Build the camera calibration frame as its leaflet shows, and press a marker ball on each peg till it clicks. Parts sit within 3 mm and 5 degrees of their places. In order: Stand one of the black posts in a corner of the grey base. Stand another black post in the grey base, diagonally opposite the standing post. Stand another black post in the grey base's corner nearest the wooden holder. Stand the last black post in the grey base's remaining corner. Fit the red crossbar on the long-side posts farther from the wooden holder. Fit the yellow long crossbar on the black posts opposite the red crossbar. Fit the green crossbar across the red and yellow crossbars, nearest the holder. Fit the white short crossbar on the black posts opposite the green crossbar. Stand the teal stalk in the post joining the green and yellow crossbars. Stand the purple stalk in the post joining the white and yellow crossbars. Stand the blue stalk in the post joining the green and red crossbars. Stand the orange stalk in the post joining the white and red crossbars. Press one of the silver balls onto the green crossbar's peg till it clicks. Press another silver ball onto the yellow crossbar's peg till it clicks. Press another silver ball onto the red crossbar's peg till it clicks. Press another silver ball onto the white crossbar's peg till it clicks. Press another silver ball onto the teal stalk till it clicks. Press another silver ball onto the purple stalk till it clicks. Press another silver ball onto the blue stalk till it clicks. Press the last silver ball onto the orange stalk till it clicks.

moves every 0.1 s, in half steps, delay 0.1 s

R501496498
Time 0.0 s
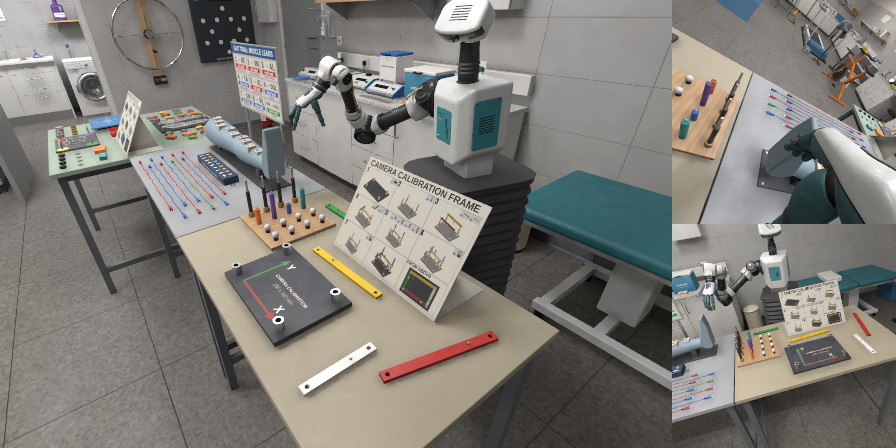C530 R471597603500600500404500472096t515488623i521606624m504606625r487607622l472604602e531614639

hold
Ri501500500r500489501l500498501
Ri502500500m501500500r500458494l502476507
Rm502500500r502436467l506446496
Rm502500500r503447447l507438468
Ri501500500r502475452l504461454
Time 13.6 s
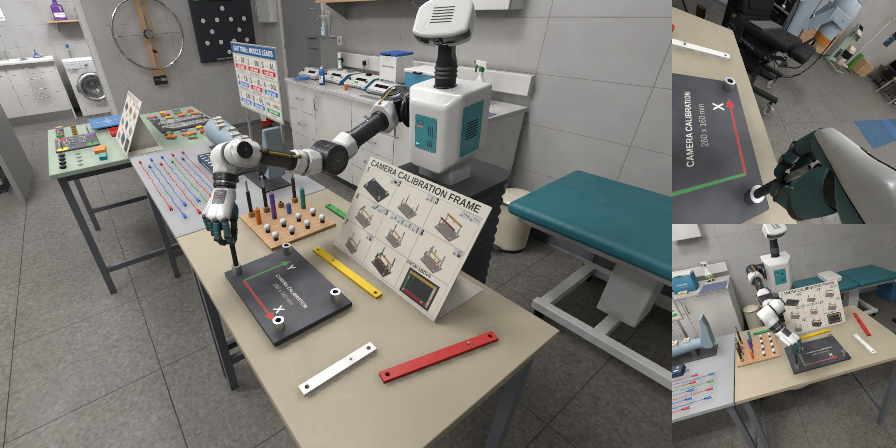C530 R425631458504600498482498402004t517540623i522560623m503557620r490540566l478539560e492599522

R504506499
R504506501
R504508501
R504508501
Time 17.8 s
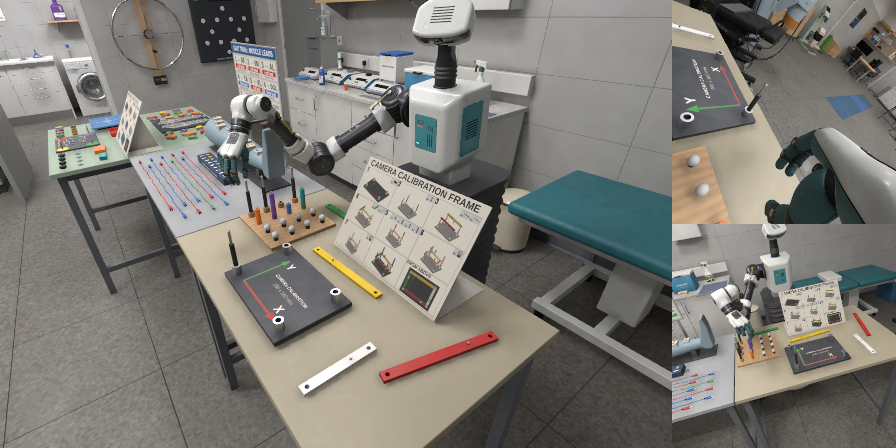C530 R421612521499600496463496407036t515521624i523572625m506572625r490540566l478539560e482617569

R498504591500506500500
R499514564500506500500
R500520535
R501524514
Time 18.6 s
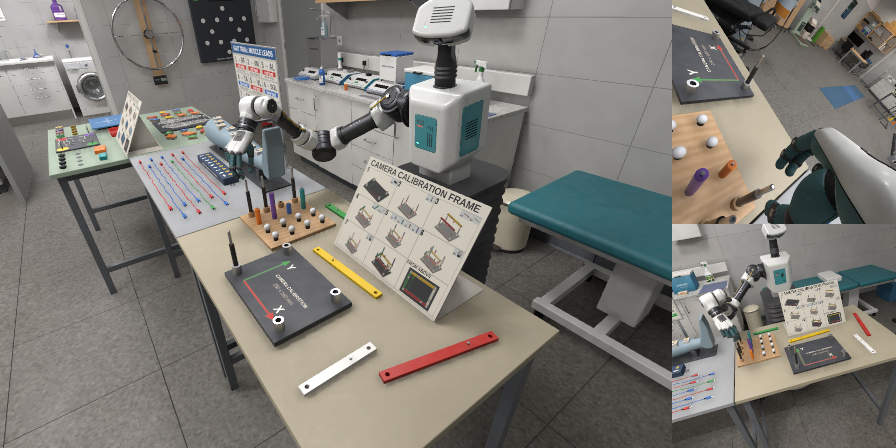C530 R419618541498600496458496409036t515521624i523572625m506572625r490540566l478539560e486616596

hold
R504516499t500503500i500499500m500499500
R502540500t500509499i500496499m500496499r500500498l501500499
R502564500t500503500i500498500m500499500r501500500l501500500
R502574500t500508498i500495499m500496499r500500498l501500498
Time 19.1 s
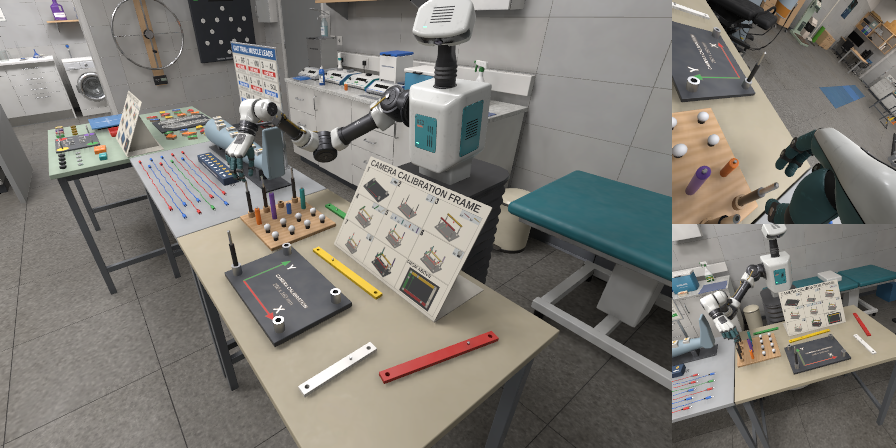C530 R419622541498600496458496409033t515524624i523571625m506571625r490540566l478539560e487617597

R504566499t500501500i500499500m500499500r500500501l500499500
R504550499t500507498i500497499m500496499r500501498l500500499
R502528500t500499500i500500501m501500500r500500501l500500501
R502512500t500505500i500497500m500497500r500501498l500501499
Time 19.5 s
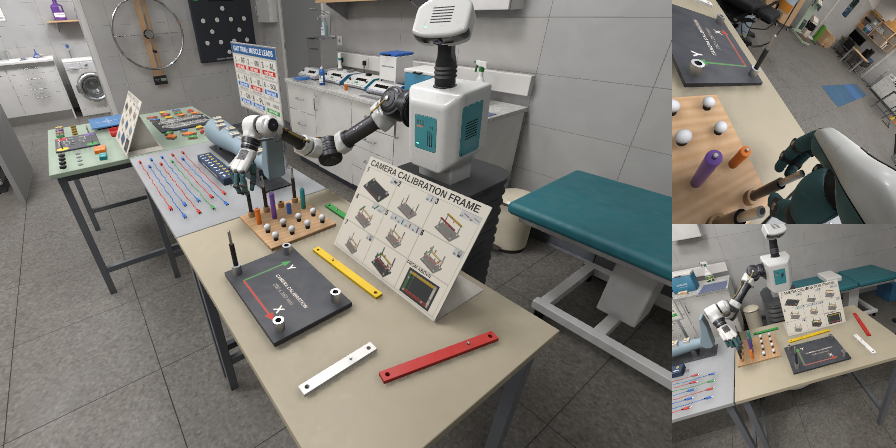C530 R419635541498600496458496409024t516529623i523568625m506568624r490540565l479539559e491622599

Rt499494502i500501501m500501501r500500501l500500501
R504498499m500501501r500500501
hold
hold
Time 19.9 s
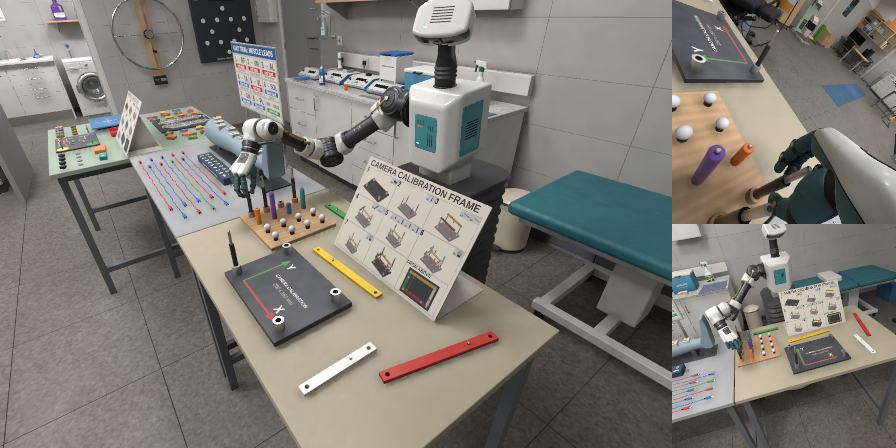C530 R419637541498600496458496409025t515528624i523567625m506567625r490540565l479539559e492623599

hold
Rt501508500i499496500m498496500
Rt501512499i498492498m498492497
Rt502512499
Rt502513498i499492498m499492497
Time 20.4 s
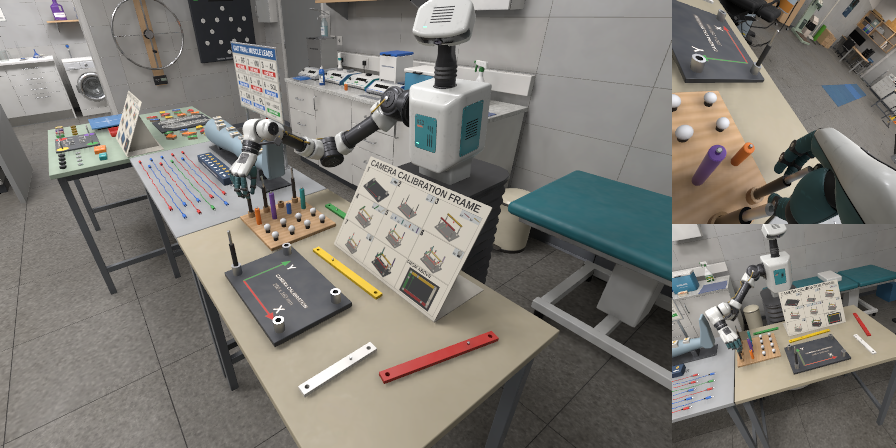C530 R419637541498600496458496409019t515531624i522565625m505565625r490540566l479539560e492623599

Rt502513497i500492497m500493496
Rt502515495i500492497m500493496
Rt501516494m500493496
Rt500516494i499493497
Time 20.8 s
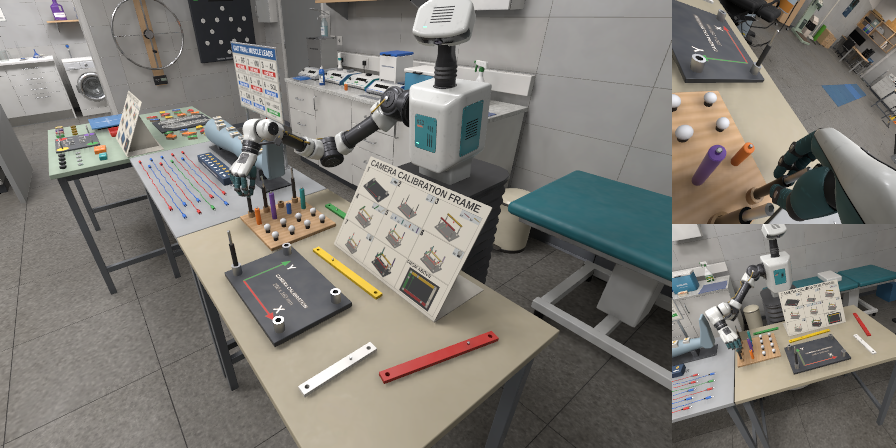C530 R419637541498600496458496409005t517539624i522559623m504559622r490540566l479539560e492623599

Rm501493496
hold
hold
R502484500
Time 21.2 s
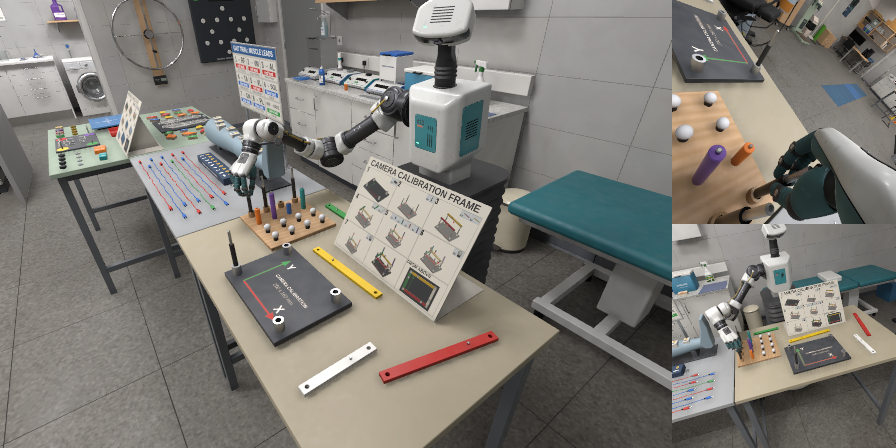C530 R419637541498600496458496409004t517540624i522559623m504559622r490540566l479539560e492623599

R504470499
R504454499500502502500
R504450499499504504500
R506450501495510512500
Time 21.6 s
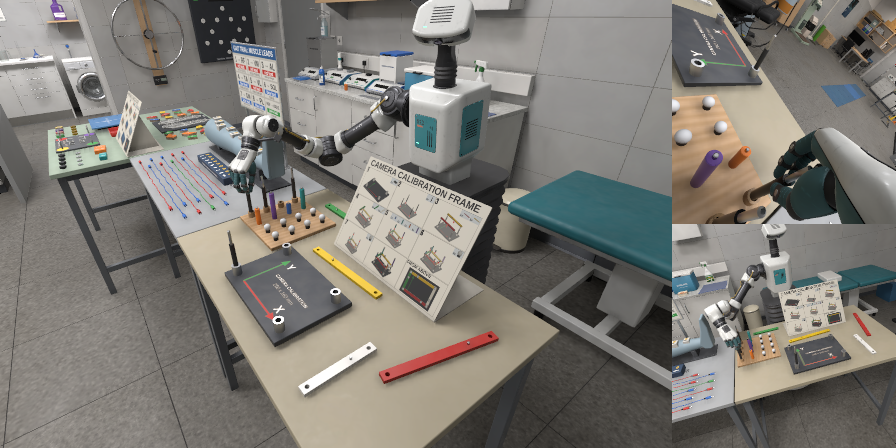C530 R419633541498600496458496409004t517540624i522559623m504559622r490540566l479539560e491622599

R510456500492514518500
R514462499491516521500
R514462497489518523500
R515462494491518523500
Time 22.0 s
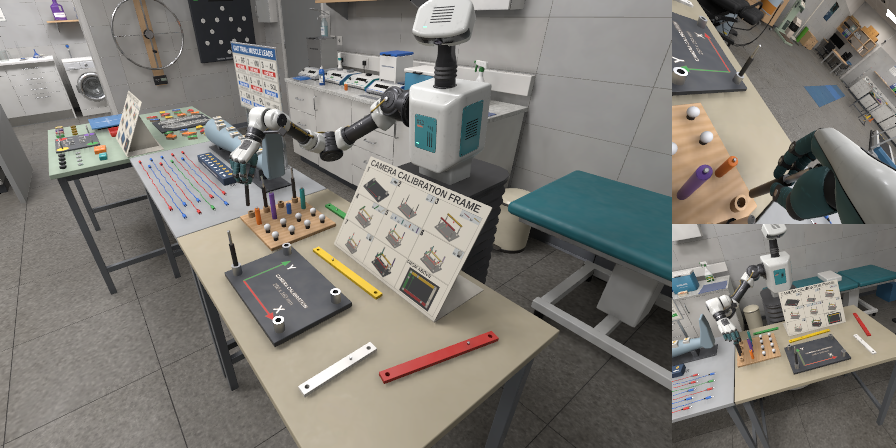C530 R420624541487599493451487414004t517540624i522559623m504559622r490540566l479539560e493619606

R515462494491518523500
R515460492491518523500
R513464495493516522500
R511474495496510516500
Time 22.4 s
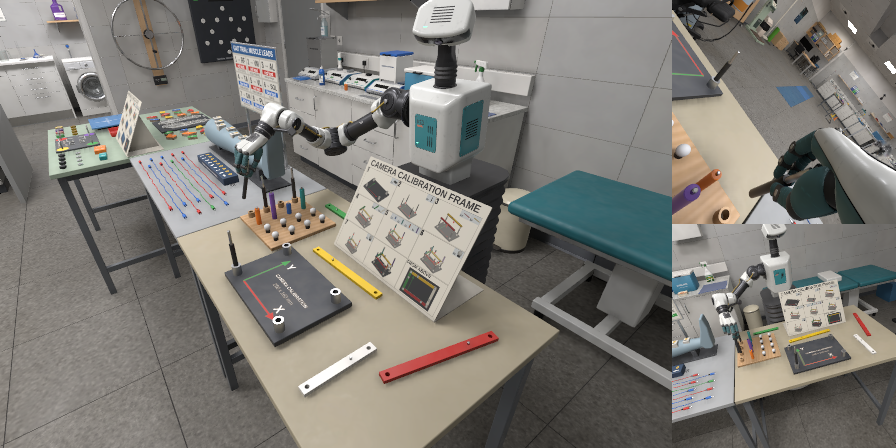C530 R422617540471595489444474421004t517540624i522559623m504559622r490540566l479539560e497617614

hold
hold
hold
hold
B500500501
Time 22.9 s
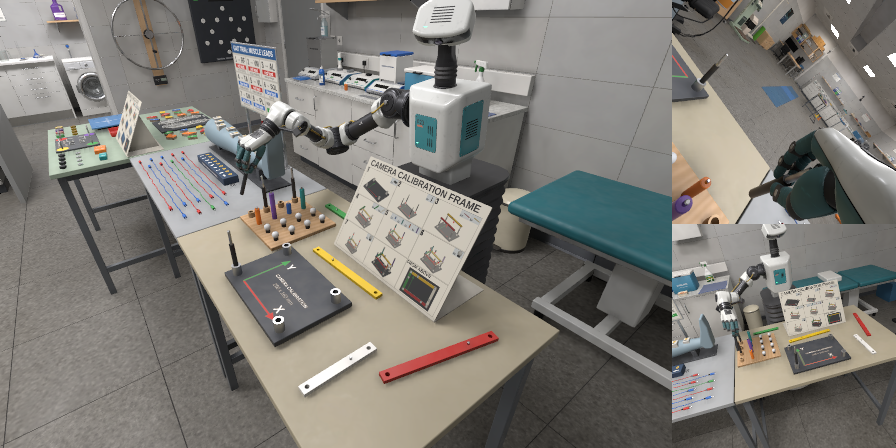C530 R423614540464593489442469424004t517540624i522559623m504559622r490540566l479539560e498618616

B498500508
B494501522
B489502539
B485503552
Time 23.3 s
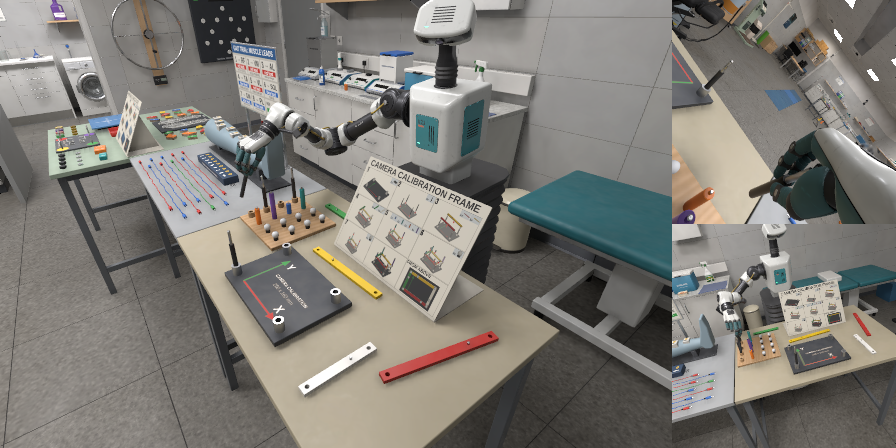C530 R424615533465593487446469422004t517540624i522559623m504559622r490540566l479539560e497617614

B482503563
B480503570
B479503572
B480503569
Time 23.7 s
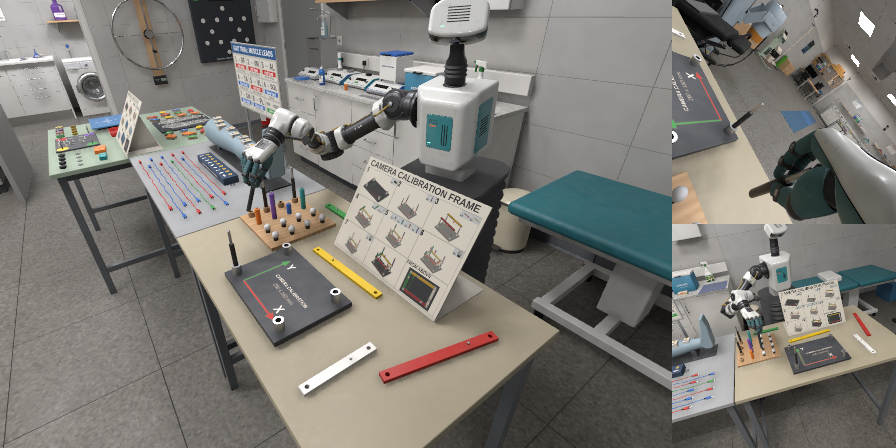C530 R435614507468593481461469413004t517540624i522559623m504559622r490540566l479539560e492617601

B482502564
B486502553
B489502539
B494501523
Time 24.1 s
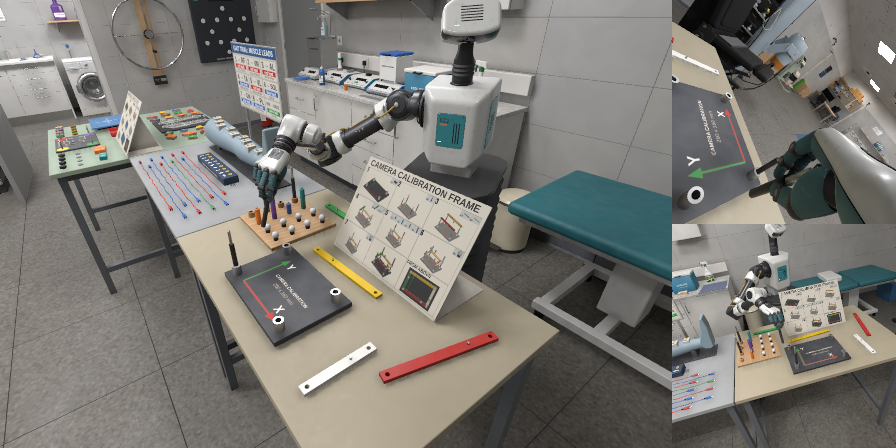C530 R450614485472593476477469408004t517540624i522559623m504559622r490540566l479539560e489617586

B498500511
B500500513
B501499527
B501499542
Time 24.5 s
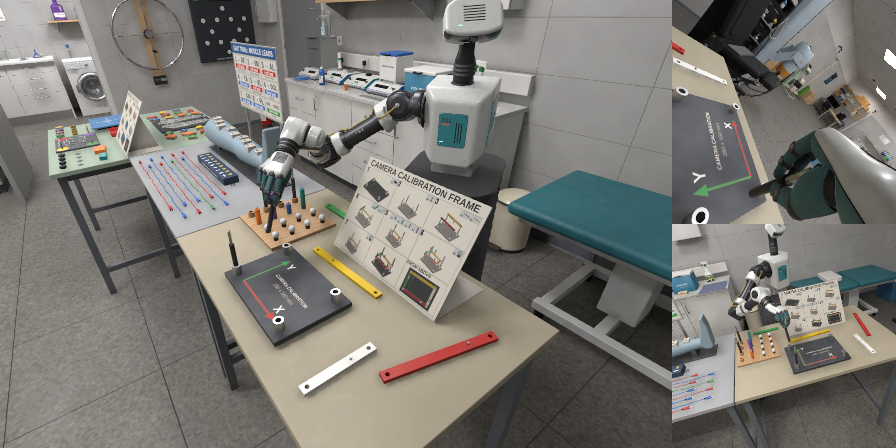C530 R454615478473593474482469407004t517540624i522559623m504559622r490540566l479539560e488617581

B501499555
B502499565
B502498570
B502498571
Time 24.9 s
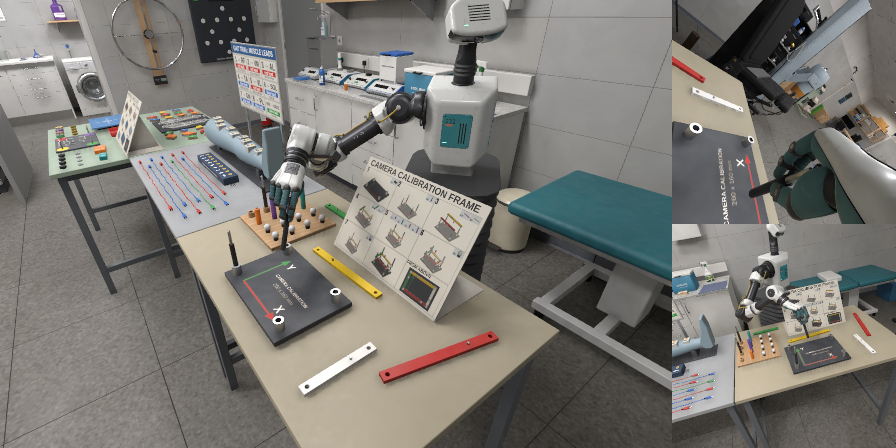C530 R468614454478593470498469405004t517540624i522559623m504559622r490540566l479539560e484618563

B502498567
B502498560
B501499550
B501499535
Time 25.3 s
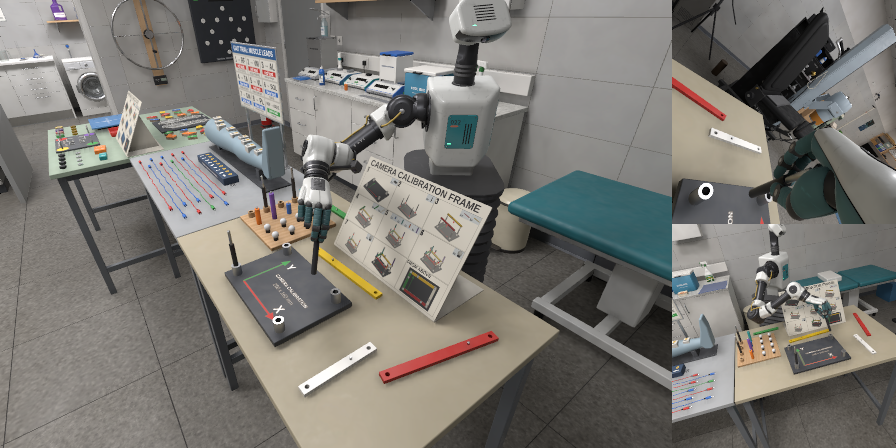C530 R487615430484593467516469406004t517540624i522559623m504559622r490540566l479539560e483618539

B500500519
hold
hold
hold
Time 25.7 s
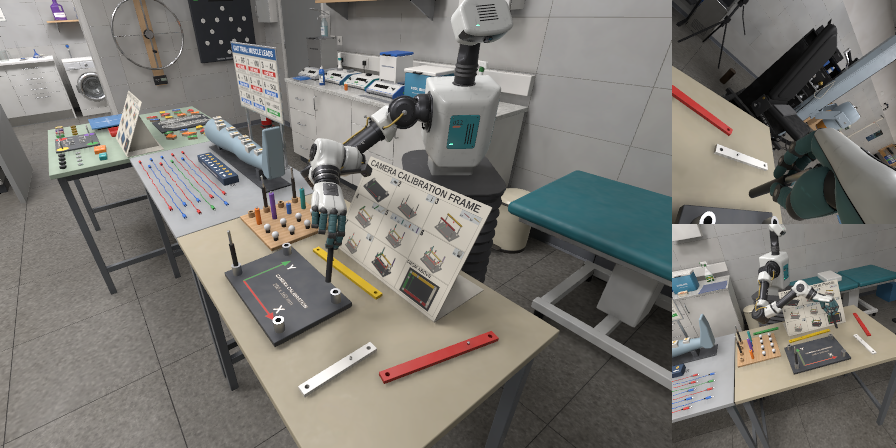C530 R493614425485593466520469407004t517540624i522559623m504559622r490540566l479539560e483617532

hold
hold
hold
hold
R502496500509502496500
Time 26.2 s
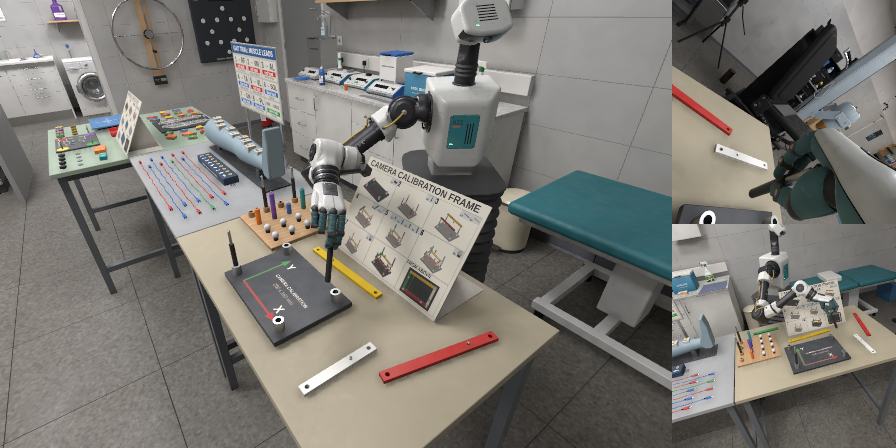C530 R493615425486593466520469407004t517540624i522559623m504559622r490540566l479539560e483617532

R502494500518506491500
R504494499524508488500
R506494501524506488500
R505498503524506488500
